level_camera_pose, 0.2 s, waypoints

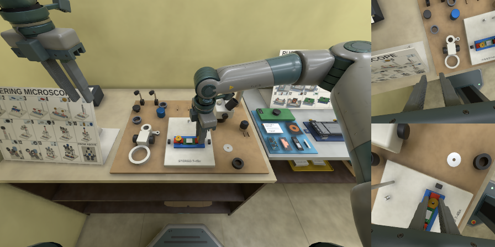R 61 486 358, 0 100 0, 24 0 -97, 25. L -296 257 333, 0 100 0, 99 0 -11, 32. Base. Head 0 48. Camera 557, 0 74 67, 100 0 0
R515622339500600500524500403025 L426564333500600500599500489032 B500500500 E500500

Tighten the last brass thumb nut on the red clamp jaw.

R515621339500600500524500403014 B501500500 E499500
